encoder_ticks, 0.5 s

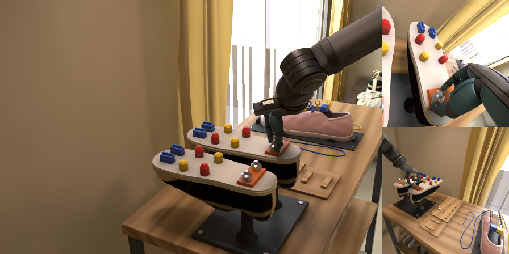R joints -18 14 9 107 -46 58 100, 481 94 182, 0 0 -100, 65 -76 0, 16, tips 14 19 104, 13 60 106, 6 36 58. Torso joints 583. Base. Camera 169 876 612, 50 -76 -42, -85 -53 -6
1846,2210,2147,3260,1529,2713,3184,16,14,19,104,13,60,106,6,36,58,583,0,0,2048

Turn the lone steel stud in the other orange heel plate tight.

2022,2077,2165,3424,1907,2279,2237,16,13,19,104,13,60,106,6,36,63,583,0,0,2048
